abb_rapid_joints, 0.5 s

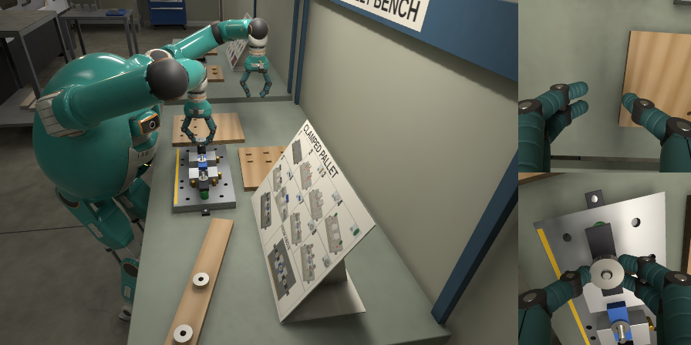R joints 133 31 -86 116 108 -73 93, 303 69 92, 0 0 -100, 96 29 0, 26, tips 0 -21 145, 12 22 146, -12 21 146. L joints 92 96 -48 113 -71 102 -109, 418 345 176, -1 0 -100, -90 -44 1, 36, tips 0 28 146, 12 -26 146, -12 -26 147. Torso joints 416. Base. Camera 769 -869 663, -21 80 -56, 96 28 3
T_ROB_R: MoveAbsJ [133.3,30.8,-86.3,115.6,107.7,-73.3,92.8], vmax, fine, tool0;
T_ROB_R: g_MoveTo 25.6;
T_ROB_R: Set_thumb [0.0,-21.0,144.6];
T_ROB_R: Set_index [11.5,22.1,146.0];
T_ROB_R: Set_middle [-11.5,21.3,146.2];
T_ROB_L: MoveAbsJ [91.8,96.0,-47.8,113.5,-71.3,102.1,-109.0], vmax, fine, tool0;
T_ROB_L: g_MoveTo 36.1;
T_ROB_L: Set_thumb [0.0,27.6,146.1];
T_ROB_L: Set_index [11.5,-25.7,146.3];
T_ROB_L: Set_middle [-11.5,-25.6,146.9];
Set_torso [416.4];
Set_base [0.0,0.0,0.0];

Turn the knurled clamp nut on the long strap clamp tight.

T_ROB_R: MoveAbsJ [137.9,30.7,-91.0,115.4,110.8,-68.2,133.2], vmax, fine, tool0;
T_ROB_R: g_MoveTo 11.1;
T_ROB_R: Set_thumb [0.0,-4.2,138.1];
T_ROB_R: Set_index [11.5,7.4,141.1];
T_ROB_R: Set_middle [-11.5,7.3,141.9];
T_ROB_L: MoveAbsJ [91.7,95.9,-47.9,113.5,-71.4,102.1,-109.0], vmax, fine, tool0;
T_ROB_L: g_MoveTo 36.8;
T_ROB_L: Set_thumb [0.0,27.7,146.0];
T_ROB_L: Set_index [11.5,-25.8,146.3];
T_ROB_L: Set_middle [-11.5,-25.7,146.9];
Set_base [0.0,-0.1,0.0];
